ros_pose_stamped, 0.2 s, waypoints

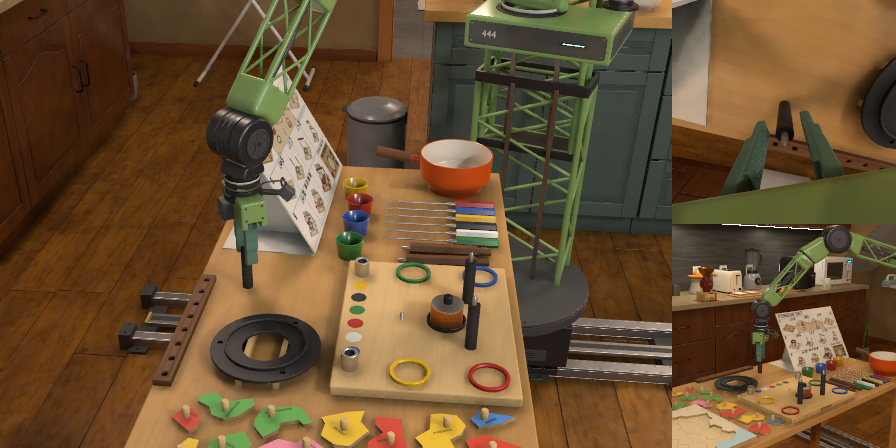R 1026 -246 65, 0 0 -100, 63 78 0, 41. Base. Camera 2158 504 885, -78 -39 -49, -45 89 0
pose: {position: {x: 1.0262, y: -0.2457, z: 0.0654}, orientation: {x: -0.332, y: -0.943, z: 0.000, w: 0.002}}
gripper: {position: 0.0406}
base: {forward: 0.0000, left: 0.0000, turn_left: 0.000}

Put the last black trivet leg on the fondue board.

pose: {position: {x: 1.0270, y: -0.2462, z: 0.0544}, orientation: {x: -0.332, y: -0.943, z: 0.000, w: 0.001}}
gripper: {position: 0.0399}
base: {forward: -0.0001, left: 0.0002, turn_left: 0.000}
